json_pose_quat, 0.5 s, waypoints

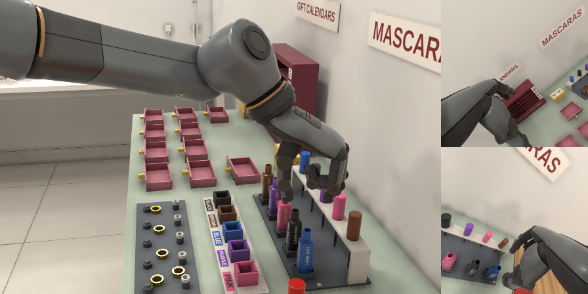R 635 -393 143, 0 0 -100, 96 -28 0, 26, tips 17 15 124, 26 71 125, 6 44 75, -13 40 67. L 543 113 392, 0 0 -100, -100 0 0, 96, tips 17 13 122, 29 -106 123, 6 -107 125, -18 -107 121. Base. Camera 442 -925 448, 11 91 -39, 99 -12 0
{"right": {"position": [0.635, -0.393, 0.143], "rotation": [0.000, 0.799, 0.601, 0.002], "gripper": 0.026, "thumb": [0.017, 0.015, 0.124], "index": [0.026, 0.071, 0.125], "middle": [0.006, 0.044, 0.075], "ring": [-0.013, 0.040, 0.067]}, "left": {"position": [0.543, 0.113, 0.392], "rotation": [0.000, 0.707, -0.707, 0.000], "gripper": 0.096, "thumb": [0.017, 0.013, 0.122], "index": [0.029, -0.106, 0.123], "middle": [0.006, -0.107, 0.125], "ring": [-0.018, -0.107, 0.121]}, "base": [0.000, 0.000, 0.000]}

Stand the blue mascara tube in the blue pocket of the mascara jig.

{"right": {"position": [0.636, -0.392, 0.123], "rotation": [0.001, 0.799, 0.601, 0.003], "gripper": 0.015, "thumb": [0.017, 0.026, 0.123], "index": [0.025, 0.066, 0.124], "middle": [0.006, 0.044, 0.074], "ring": [-0.013, 0.040, 0.066]}, "left": {"position": [0.544, 0.113, 0.392]}}
